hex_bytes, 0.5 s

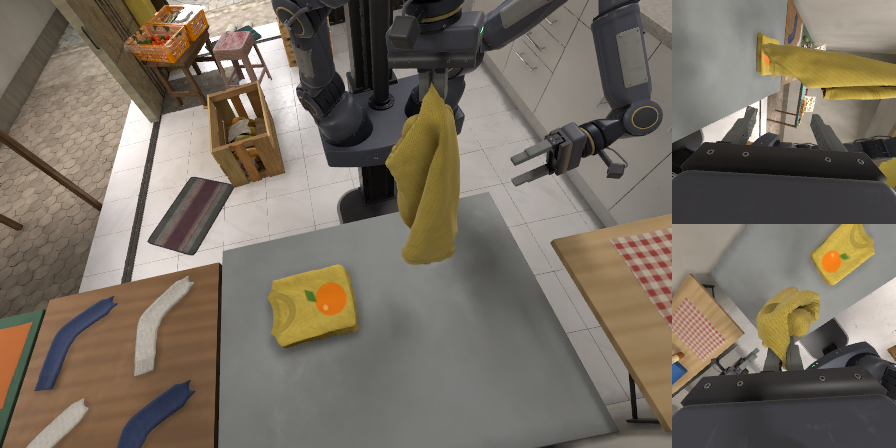R 101 338 397, 9 99 -15, -91 14 40, 6. L 327 596 468, -92 34 -20, -33 -94 -7, 79. Base. Camera 911, -12 85 52, 99 14 0

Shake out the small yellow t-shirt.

828838803803818C46EF3800800800800800800482800800800
